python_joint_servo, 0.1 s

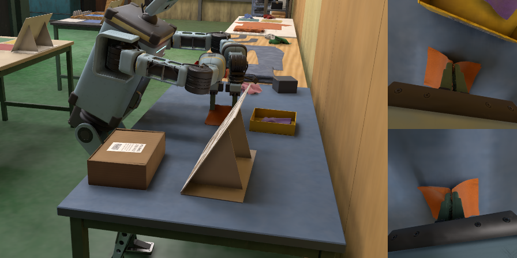R joints 107 15 -88 108 81 -93 90, 405 -3 61, 1 0 -100, -4 100 0, 3. L joints 116 11 -97 86 91 -83 -103, 503 0 61, 0 0 -100, 4 -100 0, 4. Torso joints 417. Base. Camera 646 -1947 662, -15 93 -34, 98 18 3
right.servo_j([1.860, 0.266, -1.529, 1.888, 1.413, -1.621, 1.570])
right.gripper.move(0.003)
left.servo_j([2.016, 0.194, -1.689, 1.494, 1.582, -1.451, -1.803])
left.gripper.move(0.004)
torso.move(0.417)
base.move(0.000, 0.000, 0.000)

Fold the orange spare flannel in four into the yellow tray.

right.servo_j([1.900, 0.266, -1.480, 1.890, 1.478, -1.664, 1.544])
right.gripper.move(0.000)
left.servo_j([2.057, 0.200, -1.651, 1.498, 1.620, -1.499, -1.782])
